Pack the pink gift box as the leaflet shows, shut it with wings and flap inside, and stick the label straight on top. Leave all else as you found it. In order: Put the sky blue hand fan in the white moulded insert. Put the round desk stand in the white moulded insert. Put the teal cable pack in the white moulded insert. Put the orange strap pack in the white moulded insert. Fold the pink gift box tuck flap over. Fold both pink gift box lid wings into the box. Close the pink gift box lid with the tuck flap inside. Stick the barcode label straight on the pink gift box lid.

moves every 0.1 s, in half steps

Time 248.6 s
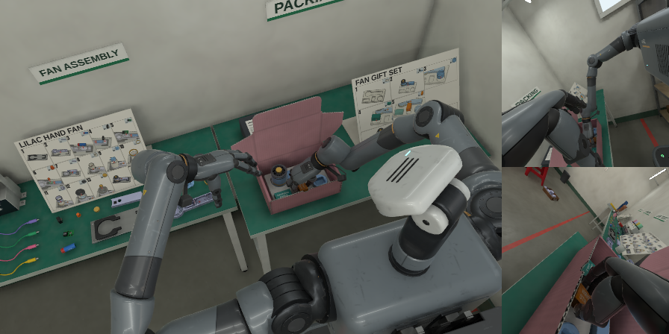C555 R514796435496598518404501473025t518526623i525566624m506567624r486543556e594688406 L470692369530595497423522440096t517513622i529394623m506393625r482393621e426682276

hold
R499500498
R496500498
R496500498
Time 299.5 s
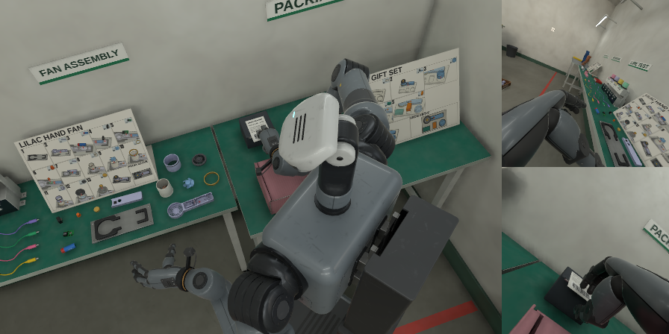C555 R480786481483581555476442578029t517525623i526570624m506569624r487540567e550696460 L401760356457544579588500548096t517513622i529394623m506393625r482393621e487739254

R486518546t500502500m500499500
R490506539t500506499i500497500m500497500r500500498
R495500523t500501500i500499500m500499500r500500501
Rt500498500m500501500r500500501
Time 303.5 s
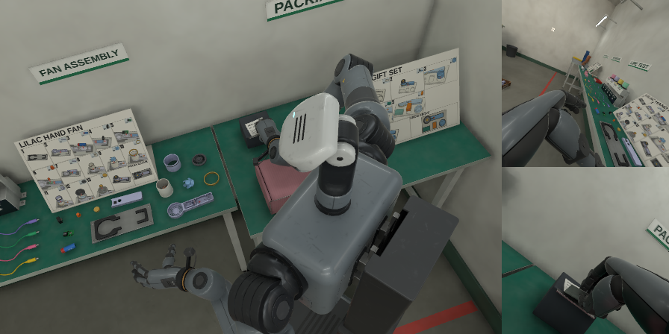C555 R479780486483582555476442578000t517542622i524555623m506558623r486543557e552693461 L401760356457544579588500548096t517513622i529394623m506393625r482393621e487739254

R509454471
R511434463t501504499e524462503
R511416460i500497499e528450502
R511410460
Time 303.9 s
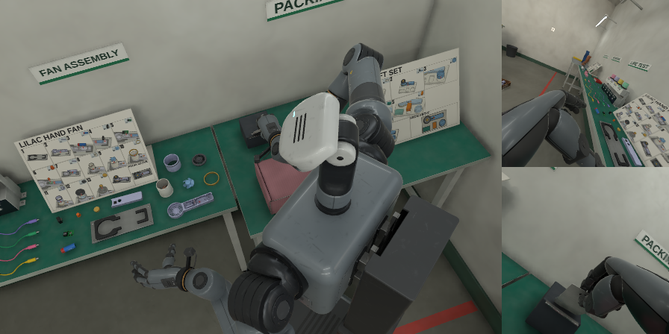C555 R481765478482582555475442578000t518542622i524555624m506558623r486543557e557685461 L401760356457544579588500548096t517513622i529394623m506393625r482393621e487739254

R510422466i500496499m500498499
R508442477
R504466488
Rt501505498
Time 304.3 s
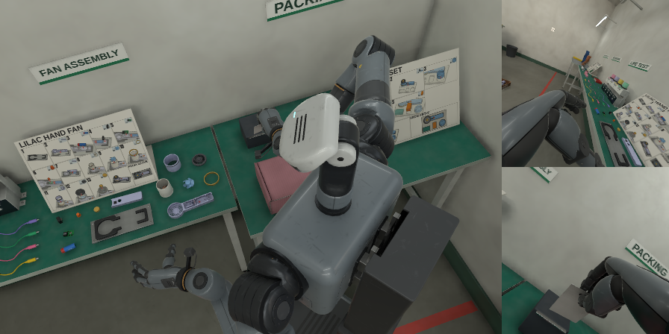C555 R482754474482582555475442578000t518542622i524555624m506557623r486543557e563679460 L401760356457544579588500548096t517513622i529394623m506393625r482393621e487739254

R500500500m500498500
hold
hold
hold
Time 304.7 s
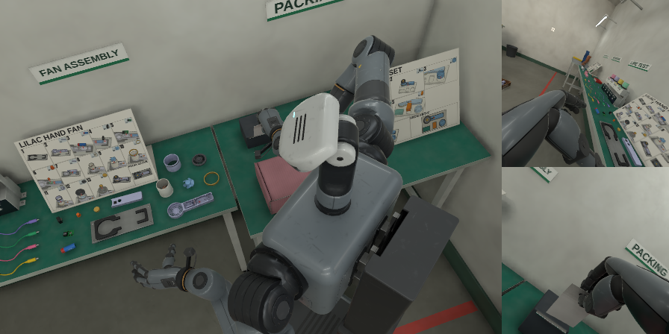C555 R482754474482582555476442578000t518542622i524555624m506557624r486543557e563679460 L401760356457544579588500548096t517513622i529394623m506393625r482393621e487739254

B496500494
B485500482
R504498499 B472501466
L509494496 B461502451
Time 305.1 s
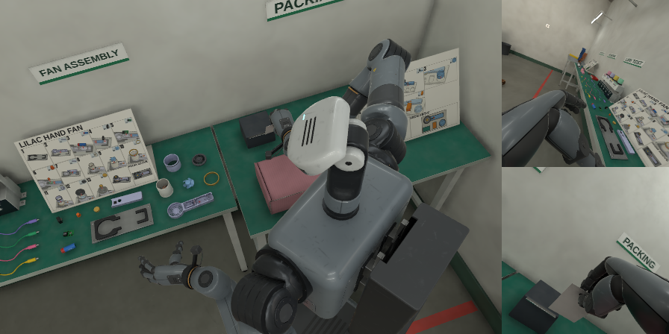C555 R498755472487582556481443580000t518542622i524555624m506557624r486543557e574679454 L408760360463544582591499542096t517513622i529394623m506393625r482393621e488739253

R513494494 L510494498 B453503439
B446503433
R502498499 B443504431
R499498498500500500500 B444503433
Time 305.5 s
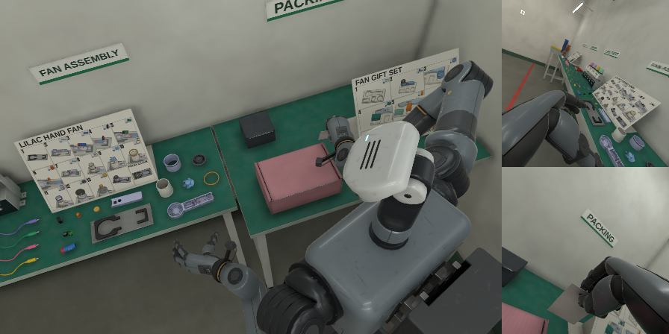C555 R546754459498582558498442582000t518542622i524555624m506557624r486543557e614679427 L434760368480544588598500522096t517513622i529394623m506393625r482393621e489739247

B449503438
B455502447
B465502458
L495502503 B477501473
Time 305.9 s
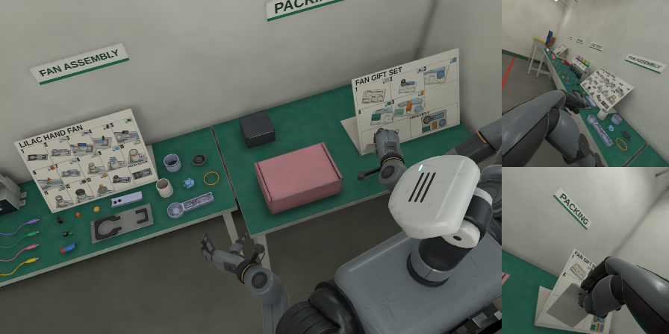C555 R578754442507582557510442581000t518542622i524555624m506557624r486543557e643679398 L454759370494543590600500507096t517513622i529394623m506393625r482393621e489739242

R493502505 L495502503 B490501489
R490504507 L492504503
hold
L498502501
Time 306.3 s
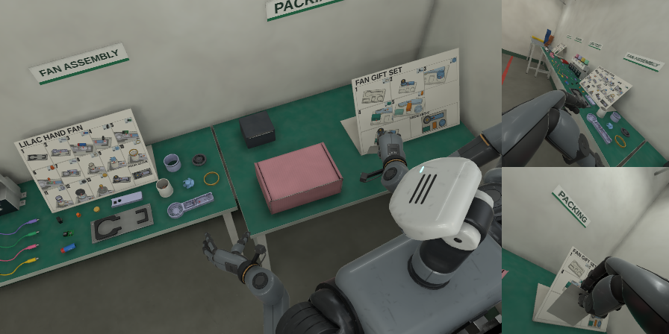C555 R578754442507582557511443581000t518542622i524555624m506557624r486543557e646679395 L454760370494544590600499507096t517513622i529394623m506393625r482393621e489739240

hold
hold
hold
hold
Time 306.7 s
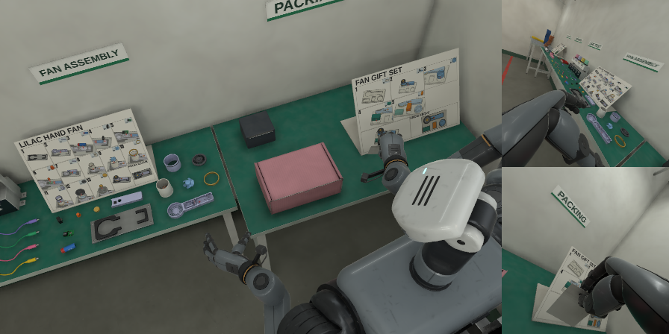C555 R578754441507582557511442581000t518542622i524555624m506557624r486543557e646679395 L455760369494544590600500506096t517513622i529394623m506393625r482393621e490739241

hold
hold
R472502498506494501500 B500500500
R439504497512488499500
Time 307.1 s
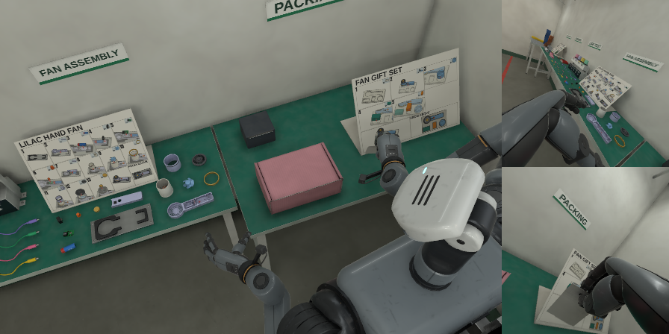C555 R574754441506580560509440580000t518542622i524555624m506557624r486543557e645680396 L455760369494544590600500506096t517513622i529394623m506393625r482393621e489739241

R414506497516484498500
R403508498519482499500e429540538
R401508494519482499500e422536535
R401506494517482500500e425540526
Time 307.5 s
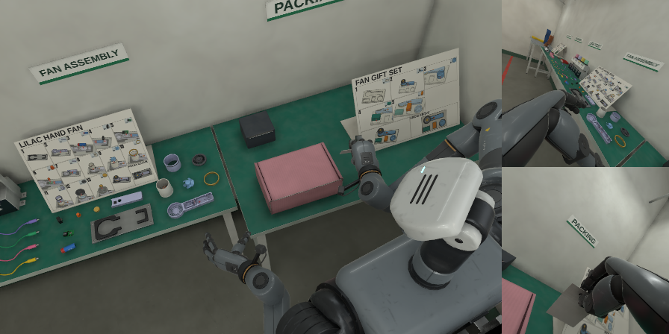C555 R553756441498571570498430571000t518542622i524555624m506557624r486543557e630689404 L455760369494544590600500506096t517513622i529394623m506393625r482393621e489739241

R401506494518480502500e425540519
R401506494518480502500e424534514
R399504495520480503500t501506498e424530510
R402504496518480505500e427528505
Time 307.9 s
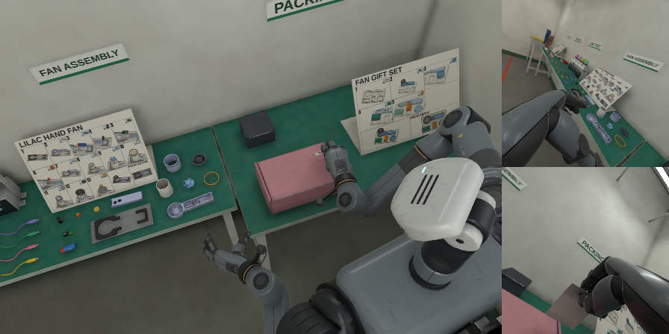C555 R531756440487560579490420560000t518542622i524555624m506557624r486543557e613697407 L455760369494544590600500506096t517513622i529394623m506393625r482393621e489739241

R404504496518482505500e430524501
R409502496515482504500e432522497
R427502497512484504500e448516495
R450502499510490503500e465512495
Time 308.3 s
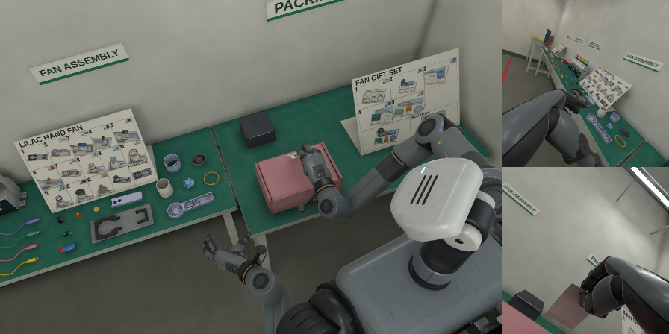C555 R513757440476551583486414549000t518542622i524555624m506557624r486543557e599702406 L454760369494544590600500506096t517513622i529394623m506393625r482393621e490739241

R477500499e480508497
R494500499
R502500499500498500500
hold
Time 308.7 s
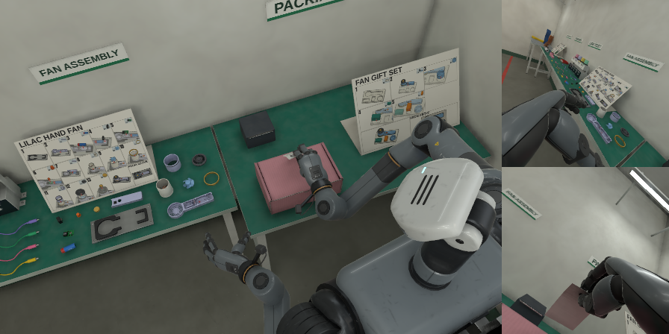C555 R511757439474550583485413547000t518542622i524555624m506557624r486543557e596703406 L455760369494544590600500506096t517513622i529394623m506393625r482393621e489739241

hold
hold
R501512502500500503500
R503526500499502506500
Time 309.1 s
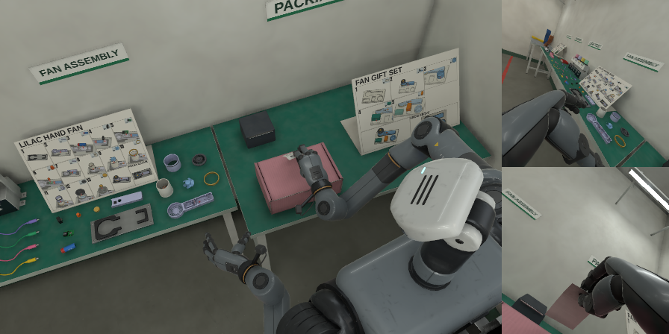C555 R511759440474550583487413548000t518542622i524555624m506557624r486543557e596703406 L455760369494544590600500506096t517513622i529394623m506393625r482393621e489739241

R505536497497504507500
R502538496497504507500
R500532497499502506500
R500520497e494510495
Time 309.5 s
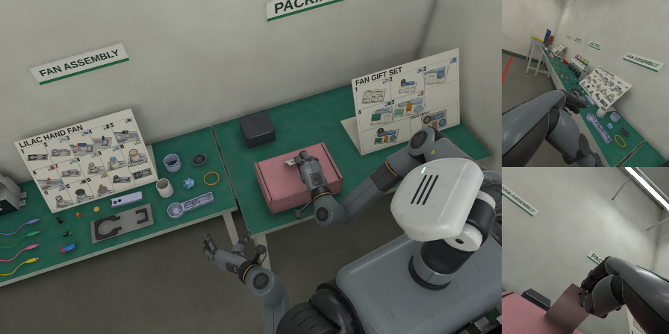C555 R511766439473549583491413549000t518542622i524555624m506557624r486543557e595710403 L455760369494544590600500506096t517513622i529394623m506393625r482393621e489739241

R502512499498500501500e494502499
R500508500
R500510497
R503514493
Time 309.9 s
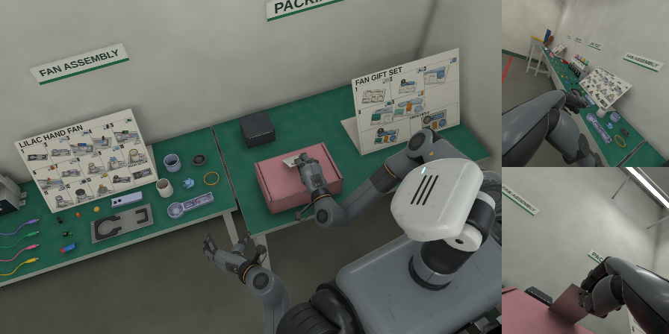C555 R511768439473550582492414550000t518542622i524555624m506557624r486543557e594711402 L455760369494544590600500506096t517513622i529394623m506393625r482393621e489739241

R505518487
R506522484m500498499
R506524484
R504524485e508530484
